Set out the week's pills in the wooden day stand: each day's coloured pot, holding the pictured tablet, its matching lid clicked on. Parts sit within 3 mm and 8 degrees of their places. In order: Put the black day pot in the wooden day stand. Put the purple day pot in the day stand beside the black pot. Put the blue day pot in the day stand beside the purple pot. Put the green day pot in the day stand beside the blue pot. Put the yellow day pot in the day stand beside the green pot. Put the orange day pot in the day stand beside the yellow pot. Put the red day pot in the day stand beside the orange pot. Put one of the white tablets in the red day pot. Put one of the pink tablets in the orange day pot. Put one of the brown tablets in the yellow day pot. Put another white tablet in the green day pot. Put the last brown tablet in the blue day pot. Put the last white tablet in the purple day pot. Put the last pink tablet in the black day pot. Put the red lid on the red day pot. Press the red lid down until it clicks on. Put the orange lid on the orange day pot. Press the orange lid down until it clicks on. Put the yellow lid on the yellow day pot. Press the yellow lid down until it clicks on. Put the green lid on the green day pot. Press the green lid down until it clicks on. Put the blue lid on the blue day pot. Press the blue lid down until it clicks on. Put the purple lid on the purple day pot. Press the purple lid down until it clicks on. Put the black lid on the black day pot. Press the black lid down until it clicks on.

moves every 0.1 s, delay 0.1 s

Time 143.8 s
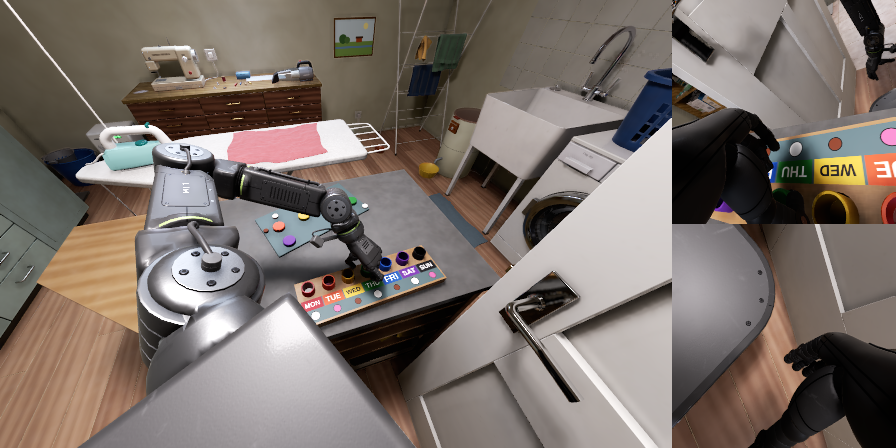C547 R543752178469587461567549557080t513490603i518589604m503590605r489590602l476588586e547629182 L518626323499600500420499560030t513490591i513431592m505463562r491467555l482467550e430560336 E548547

L486494501502500502500t500511511i500488513
L476496503502500503500t499514511i500488511
L465498505502500503500t500510507
L457498506502500503500t501505503i500496501
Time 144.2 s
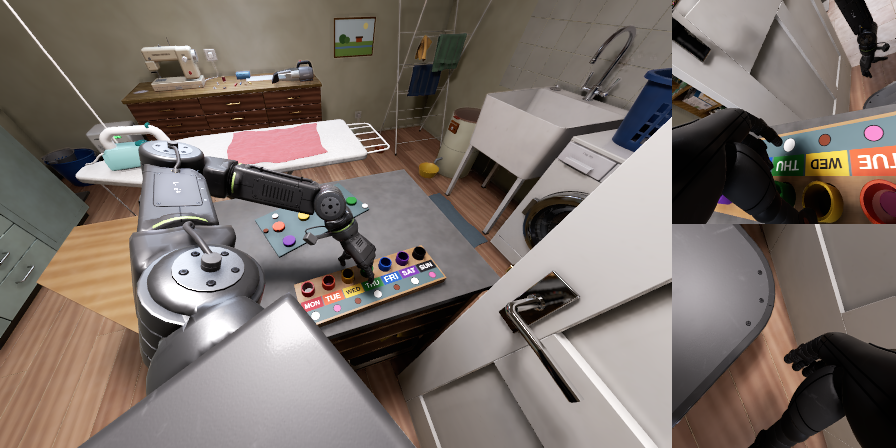C547 R543752178469587461567549557080t513490603i518589604m503590605r489590602l476588586e547629182 L508625325496600503420495559054t512506604i513416605m505463562r491467555l482467550e425557333 E548547

L451499507503500503500t500501501
L451500507503500504500t500501500i500499500
L456501507502500504500e474485475
L465503505502500504500
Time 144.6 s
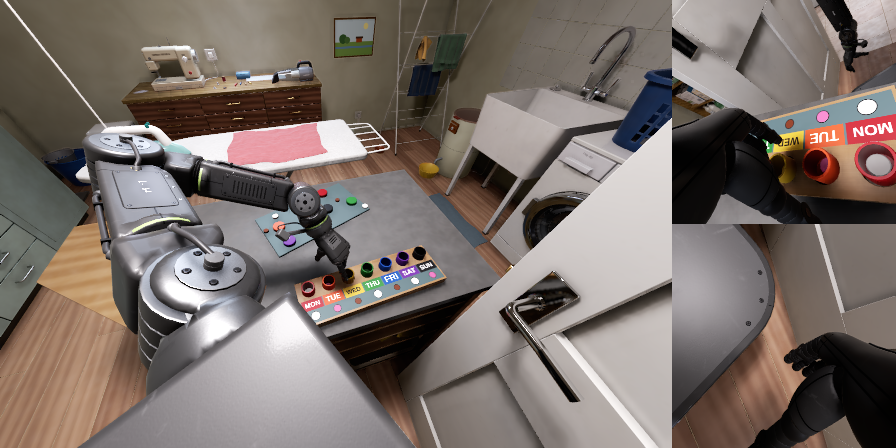C547 R543752178469587461567549557080t513490603i518589604m503590605r489590602l476588586e547629182 L494625327493600506420491559055t513507604i512414605m505463562r491467555l482467550e415550324 E548547

L476504503502500503500
L486506501502500503500
L493513500
L497519500501500502500
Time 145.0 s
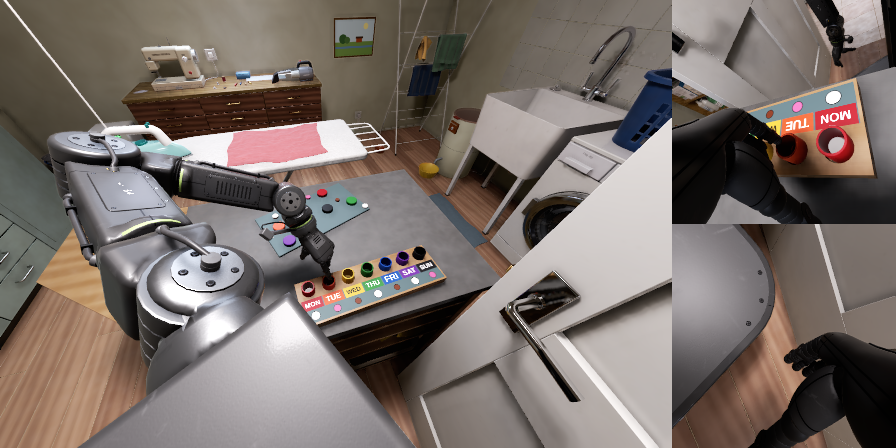C547 R543752178469587461567549557080t513490603i518589604m503590605r489590602l476588586e548629182 L487627328490599508420487559056t513507604i512414605m505463562r491467555l482467550e412548321 E548547

L500520500
L500518499
L500513499
L501509499
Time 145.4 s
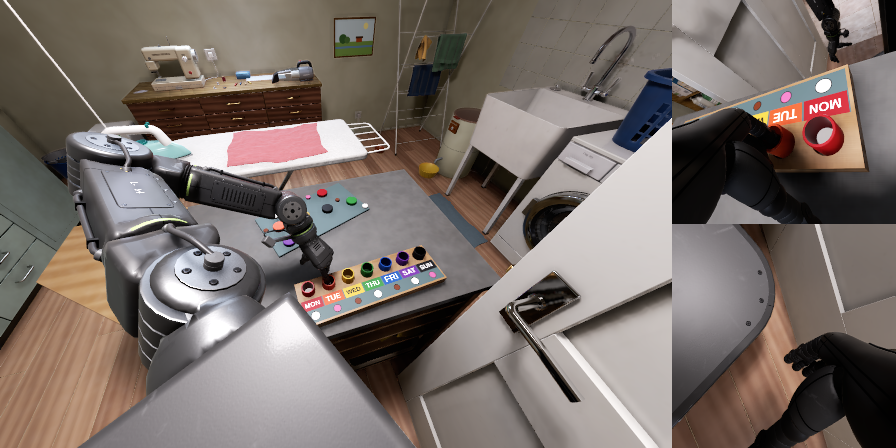C547 R543752178469587461567549557080t513490603i518589604m503590605r489590602l476588586e548629182 L487634328489599508420486559056t513507604i512414605m505463562r491467555l482467550e414550323 E548547

hold
L501502501
hold
L501500502
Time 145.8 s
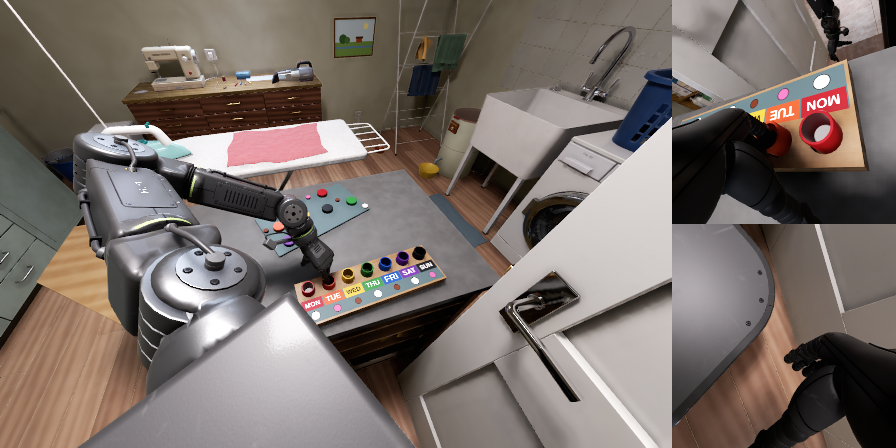C547 R543752178469587461567549557080t513490603i518589604m503590605r489590602l476588586e548629182 L487635329489599508420486559056t513507604i512413605m505463562r491467555l482467550e414550324 E548547

L501497501
L501493500i500502501
L500487499
L500482499i500501500
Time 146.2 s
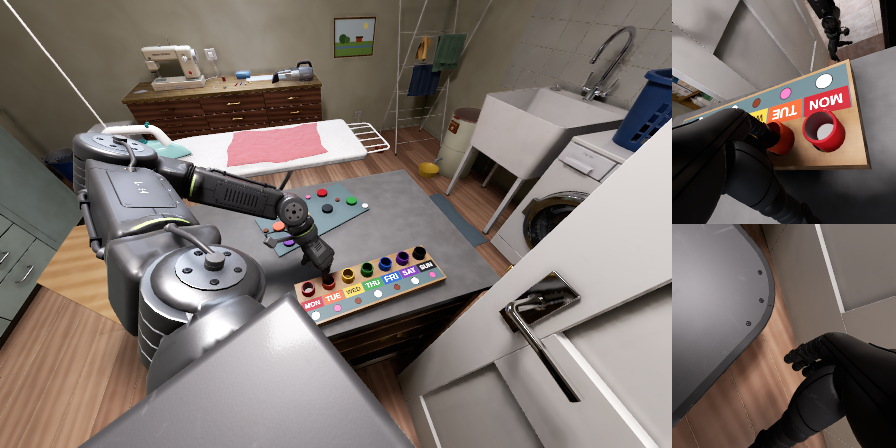C547 R543752178469587461567549557080t513490603i518589604m503590605r489590602l476588586e548629182 L487633329489599508420486559055t513507604i512415605m505463562r491467555l482467550e414550323 E548547

L500479499i500499500
L501478499
L505483500499499498500
L511490501498497497500
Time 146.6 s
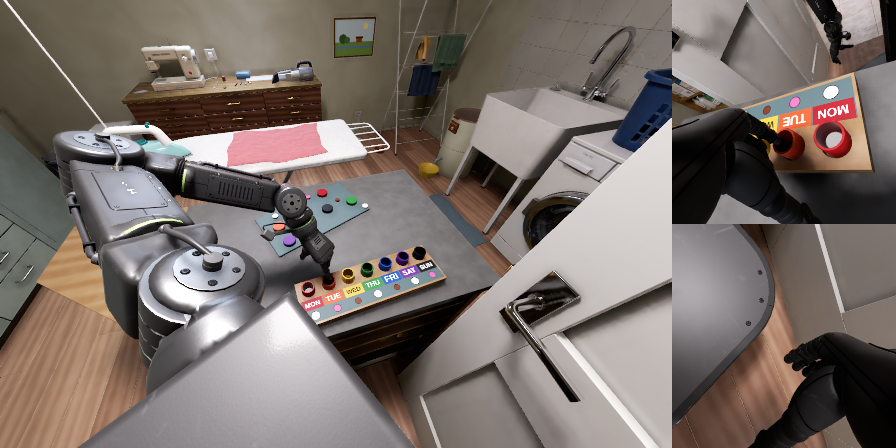C547 R543752178469587461567549557080t513490603i518589604m503590605r489590602l476588586e548629182 L488626329489599508420486559056t513507604i512414605m505463562r491467555l482467550e412548321 E548547

L522495502497494496500
L533497502497489495500
L543498503497484495500
L548499503497481494500
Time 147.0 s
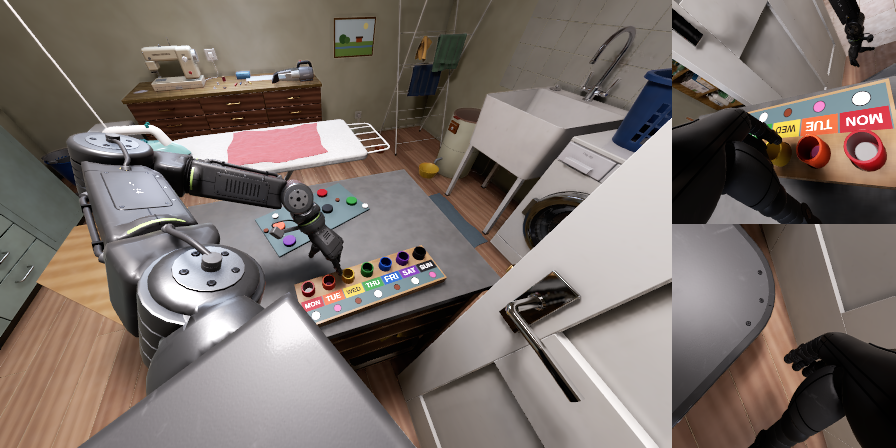C547 R543752178469587461567549557080t513490603i518589604m503590605r489590602l476588586e548629182 L498625330494600503413493549056t513507604i512414605m505463562r491467555l482467550e416551326 E548547

L548499503498482494500
L544499502498484494500
L534499501499489496500
L524499500500493497500
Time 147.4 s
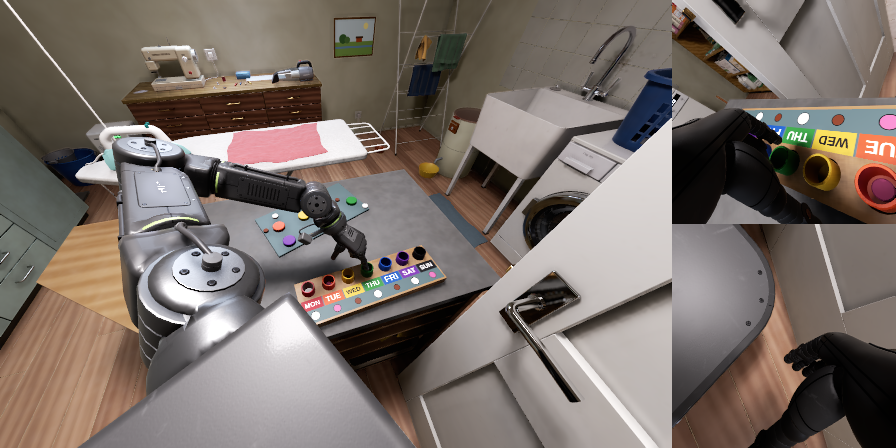C547 R543752178469587461567549557080t513490603i518589604m503590605r489590602l476588586e547629182 L513625331499600500405499532056t513507604i512414605m505463562r491467555l482467550e423556332 E548547

L513499500500496499500
hold
hold
hold
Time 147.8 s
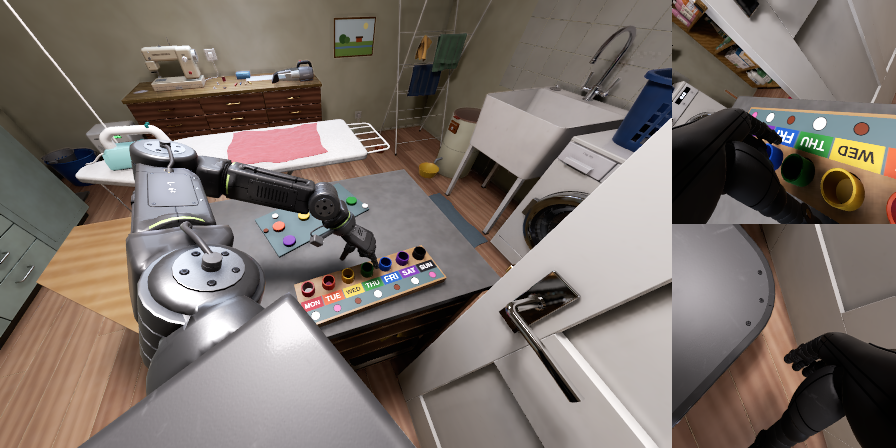C547 R543752178469587461567549557080t513490603i518589604m503590605r489590602l476588586e548629182 L516625331500600500404500528056t513507604i512414605m505463562r491467555l482467550e425557333 E548547

L496500501t500497500i500503500
L490500504t500493498i500508496
L481499510t500490493i500512489
L471499516500501500500t500489487i500512486
L460499523t500490488i501510490
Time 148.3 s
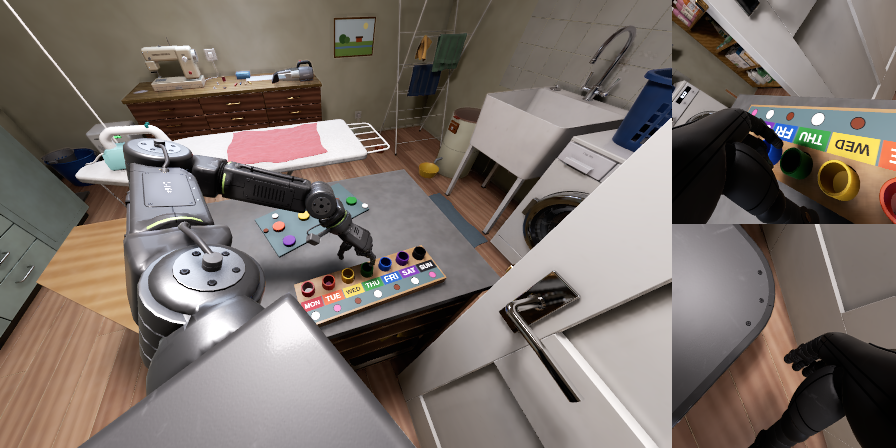C547 R543752178469587461567549557080t513490603i518589604m503590605r489590602l476588586e547629182 L512625334500600500404500529040t513497601i513427598m505463562r491467555l482467550e421555330 E548547

L451500528501502500500t500489492i501510496
L445500531t500490497i501510500e474487477
L442499533500502500500t501492499i501505500
L442499534500502500500t501497500i501504500
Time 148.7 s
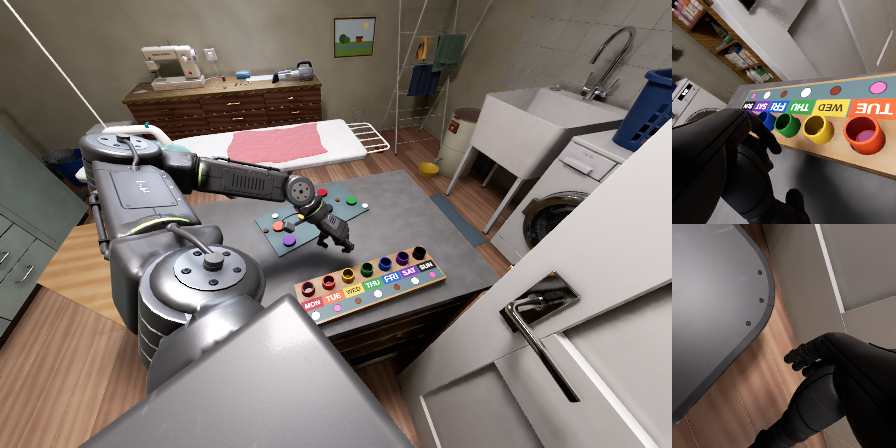C547 R543752178469587461567549557080t513490603i518589604m503590605r489590602l476588586e547629182 L495625344500600500405500530021t513485591i514439592m505463562r491467555l482467550e413550322 E548547

L442499534500503501500
L442500533i500501500
L442500533500502501500t500498500
L441500533500502501500t500500499i500501500
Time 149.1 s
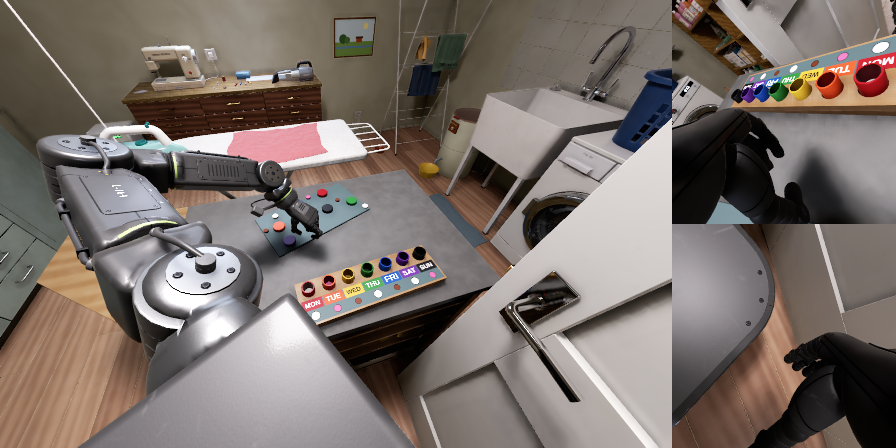C547 R543752178469587461567549557080t513490603i518589604m503590605r489590602l476588586e547629182 L475625356500600500406501533018t514483591i514442592m505463562r491467555l482467550e409548318 E548547

L442500534501503501500t500497499i500504499m500500499r500499499l500500499
L443505533t500499500i500501500m500500501r500499501l500500501
L447511531501502501500t500498500i500499500r500500501
L456518525500502501500m500500501
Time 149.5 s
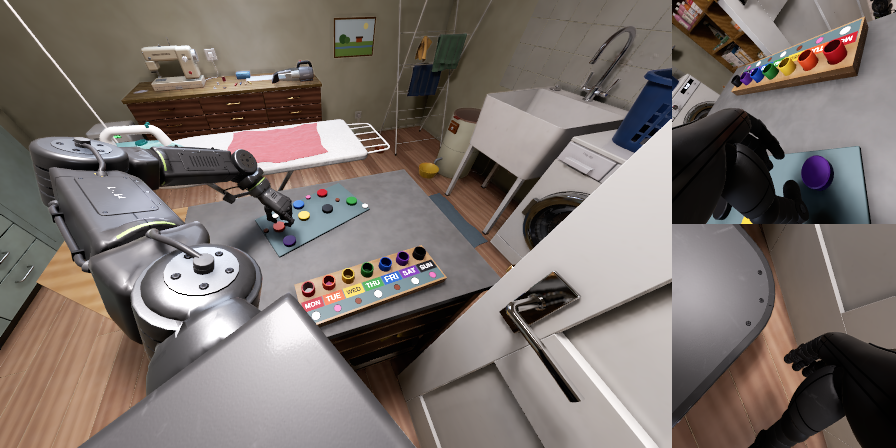C547 R543752178469587461567549557080t513490603i518589604m503590605r489590602l476588586e548629182 L452627369501600500406501535015t514480590i514443591m505463563r491466555l482467550e410549319 E548547

L466521519
L479520512
L489516506
L496510502
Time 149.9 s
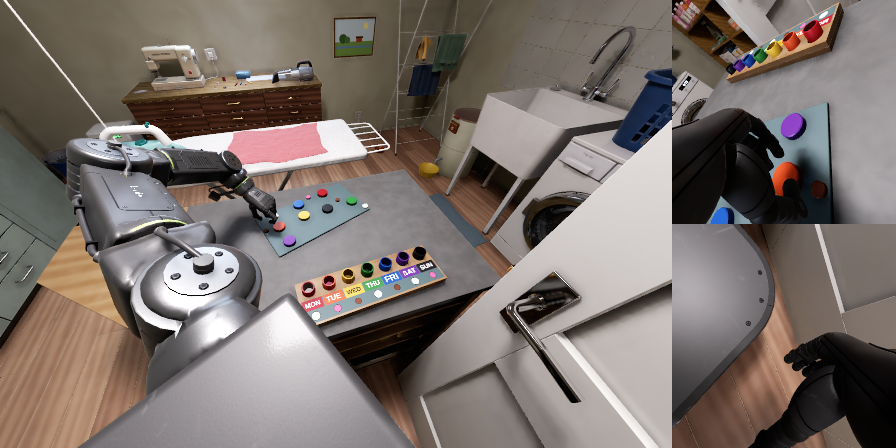C547 R543752178469587461567549557080t513490603i518589604m503590605r489590602l476588586e548629182 L443633374501600500407501537014t514479590i514442592m505463563r491466556l482467551e414552323 E548547

hold
hold
hold
L501499499
hold
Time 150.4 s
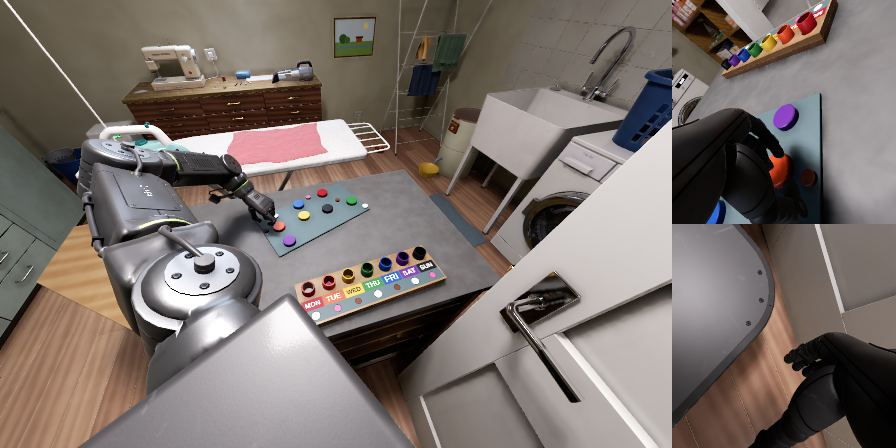C547 R543752178469587461567549557080t513490603i518589604m503590605r489590602l476588586e548629182 L443635375500600500407500537014t514479590i514442592m505463563r491466556l482467551e414553324 E548547

hold
L499505498
L498512497
L498518497
L499520498
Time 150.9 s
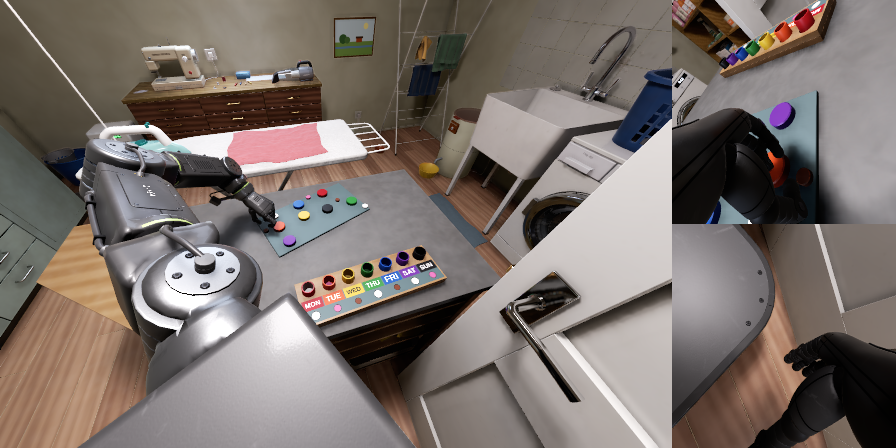C547 R543752178469587461567549557080t513490603i518589604m503590605r489590602l476588586e548629182 L442638374500600500407500537014t514479590i514442592m505463563r491466556l482467551e415554325 E548547

L499517499
L500512499
L500507499
Lt500498500i500503500
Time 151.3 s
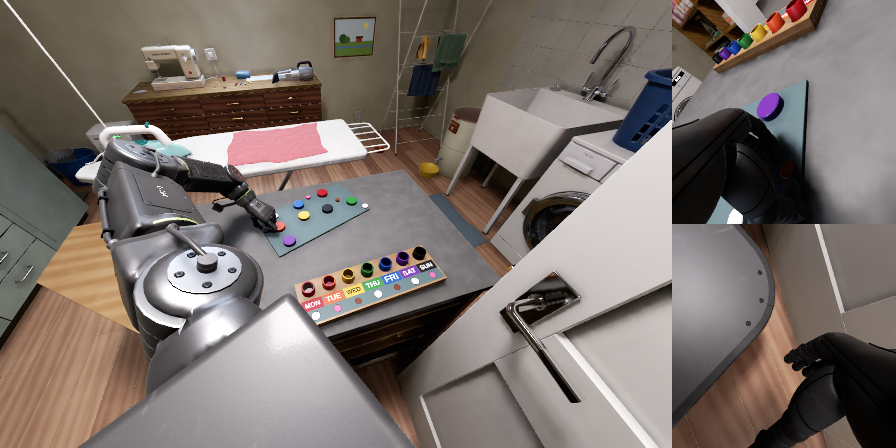C547 R543752178469587461567549557080t513490603i518589604m503590605r489590602l476588586e547629182 L442644374500600500407500537014t514479590i514442592m505463563r491466556l482467551e418556327 E548547

L500502499t500495500i500505500
hold
Lt501497500i501505500
Lt501498500i501505500
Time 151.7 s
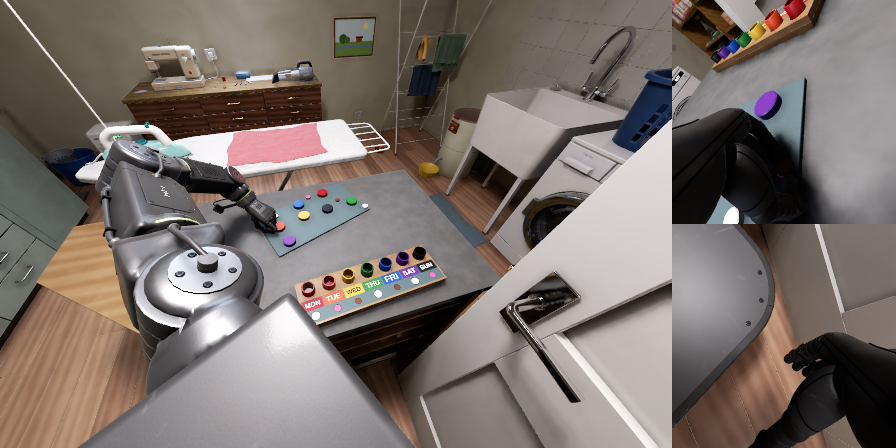C547 R543752178469587461567549557080t513490603i518589604m503590605r489590602l476588586e547629182 L442644374500600500407500537007t514475590i515447592m505463563r491466556l482467551e418556327 E548547

Lt501500500i500503500
L500500499t500500499i500501499m500500499r500500499l501500499
Lt500499499i500501499m500500497r500500497l501500498
Lt500497499i501503499
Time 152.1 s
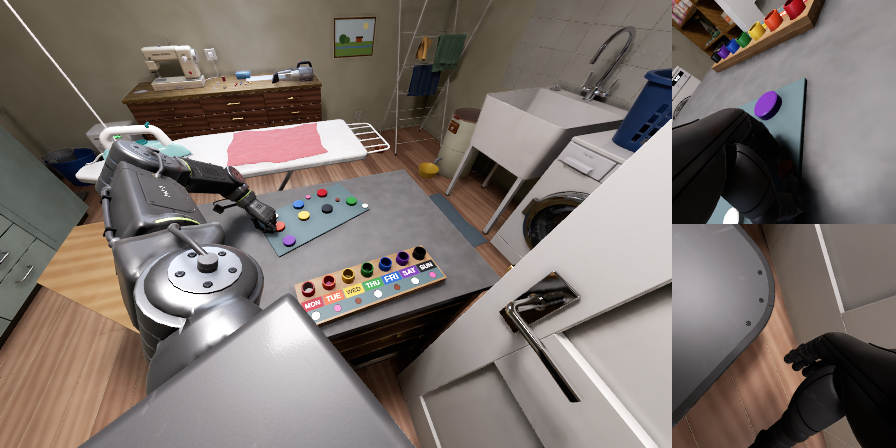C547 R543752178469587461567549557080t513490603i518589604m503590605r489590602l476588586e547629182 L442644374500600500407500537007t515476590i515448591m505463562r491466555l482467550e418556327 E548547

L501499499t500497499m500500497l501500498
L501495499m500500497r500500498l500500498
L501490499500501500500t500497499i500503499r500500498l500500498
L505479496500503500500m500500497r500500498l500500498
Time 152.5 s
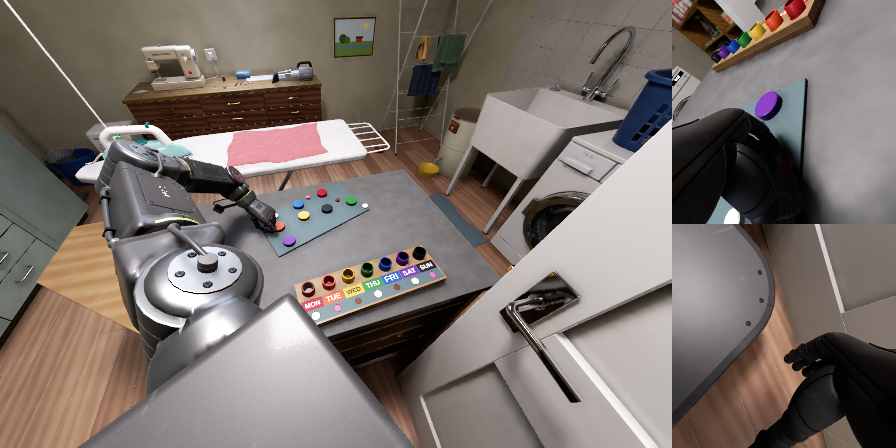C547 R543752178469587461567549557080t513490603i518589604m503590605r489590602l476588586e547629182 L442643374500600500407500537006t515475590i515449592m505463558r492467552l482467547e418555327 E548547

L511470492500504500500r500499498l500499498
L523465483500506500500
L534465475500508500500
L545473468500510500500
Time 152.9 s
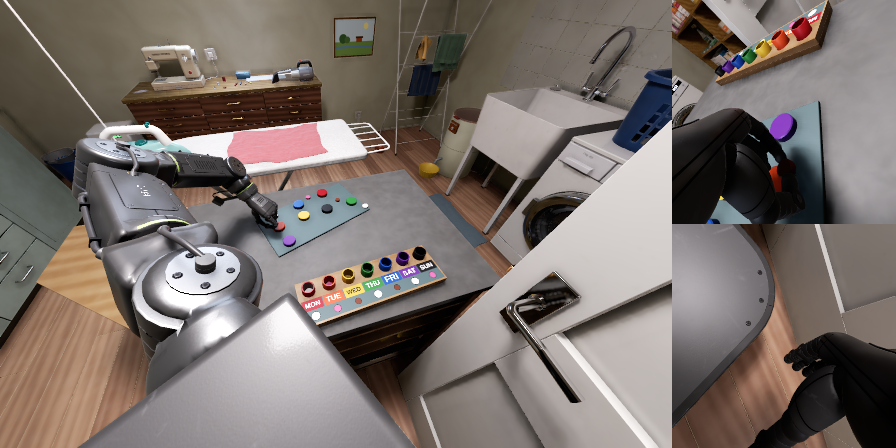C547 R543752178469587461567549557080t513490603i518589604m503590605r489590602l476588586e548629182 L449632369500600500410500543006t515475590i515449591m505463556r492466550l482466545e412551321 E548547

L552483464500512500500
L556492461500513499500
L557497460500513499500
L557499459499513499500
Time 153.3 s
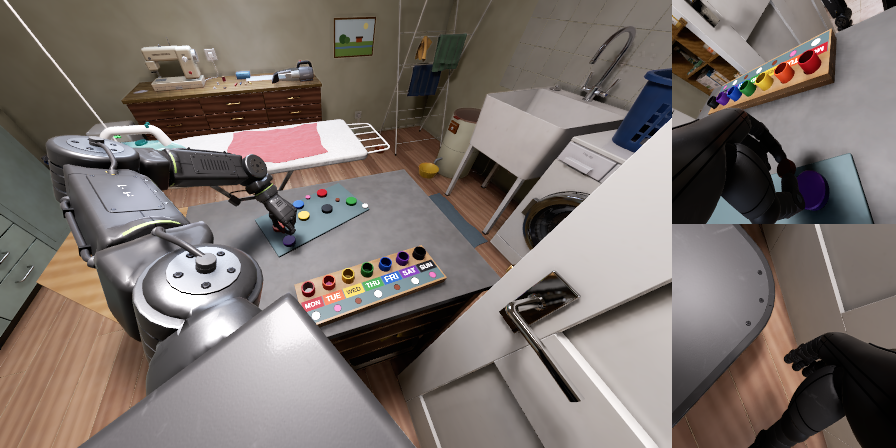C547 R543752178469587461567549557080t513490603i518589604m503590605r489590602l476588586e547629182 L467628357499600501417499556006t515475590i515449591m505463556r492466550l482466545e411549320 E548547

L558499459499514499500
L558499459499514499500
L557500459499513499500
L556500460499512499500
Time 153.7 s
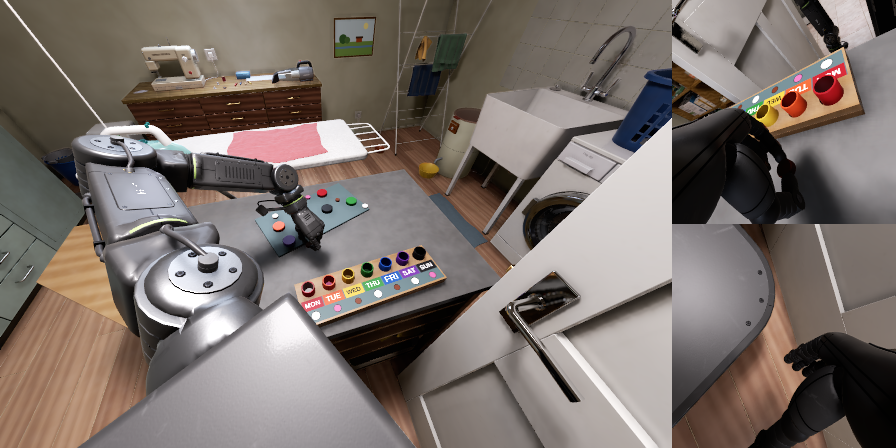C547 R543752178469587461567549557080t513490603i518589604m503590605r489590602l476588586e547629182 L489628341499600500429499570006t515475590i515449591m505463556r492466550l482466545e416552326 E548547

L555499460500511499500
L549499464500509499500
L541499470500507499500
L530499478500505499500
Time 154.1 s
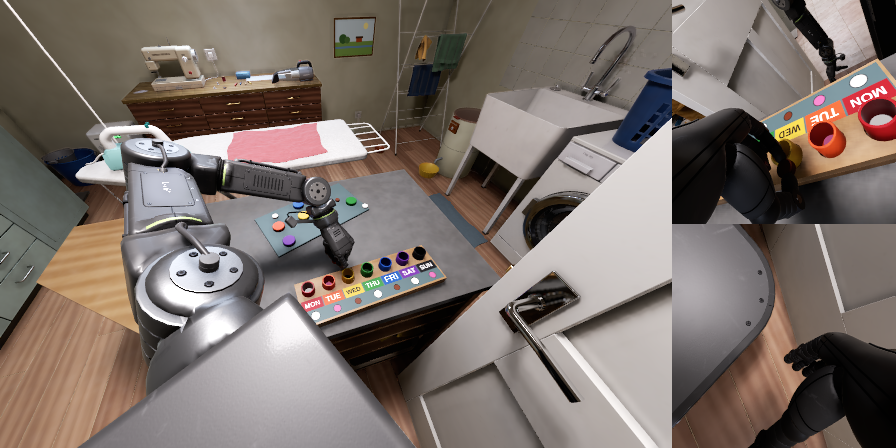C547 R543752178469587461567549557080t513490603i518589604m503590605r489590602l476588586e547629182 L504628331500600500436500577006t515475590i515449591m505463556r492466550l482466545e425557333 E548547

L520499485
L511499491
hold
hold
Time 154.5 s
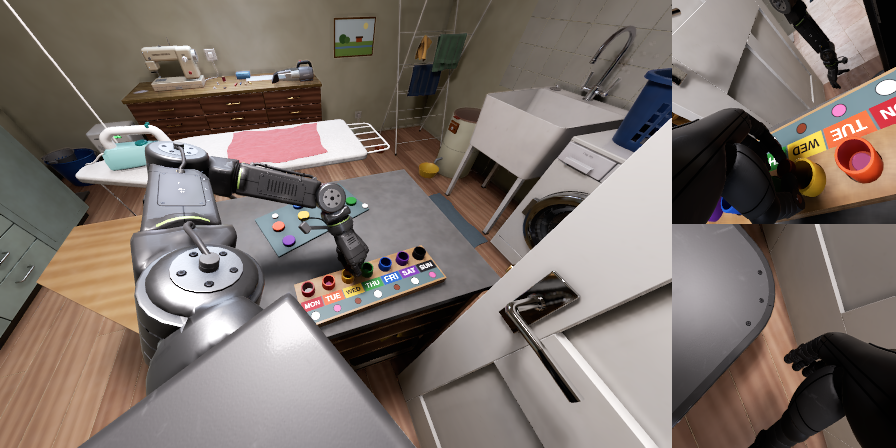C547 R543752178469587461567549557080t513490603i518589604m503590605r489590602l476588586e547629182 L509628327500600500438500578006t515475590i515449591m505463556r492466550l482466545e429559335 E548547

hold
L499505499
L499511499
L500513499e505501503
L500512499
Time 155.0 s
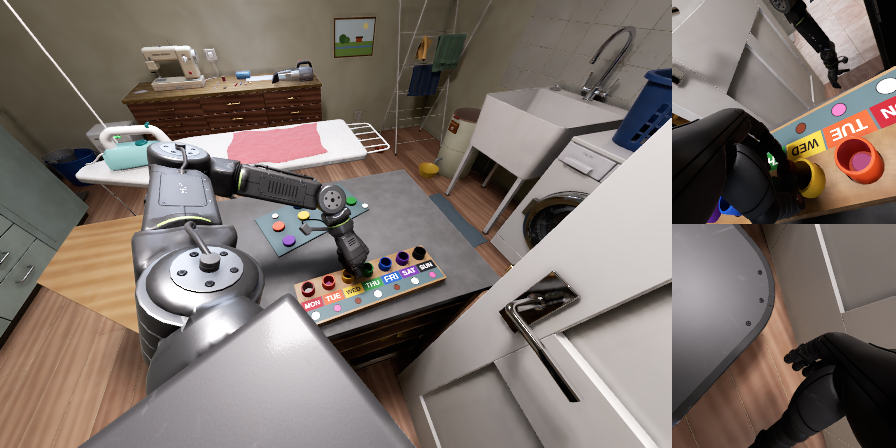C547 R543752178469587461567549557080t513490603i518589604m503590605r489590602l476588586e547629182 L509630327500600500438500578006t515475590i515449591m505463556r492466550l482466545e430560336 E548547

L500507499
L500505499
Lt500499500i500501500
Lt500501500i500499500
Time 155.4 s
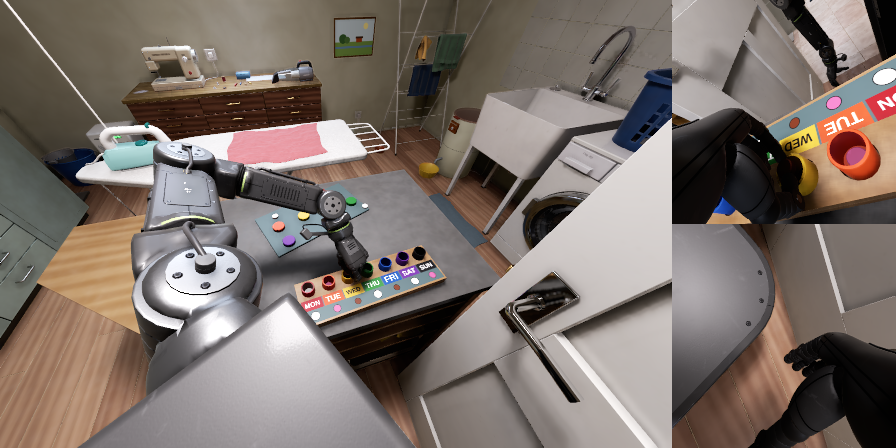C547 R543752178469587461567549557080t513490603i518589604m503590605r489590602l476588586e546629182 L509634327500600500438500578006t515475590i515449592m505463556r492466550l482466545e431560336 E548547

Lt500502500
Lt500502500i500498500
Lt500503500i500497500
hold
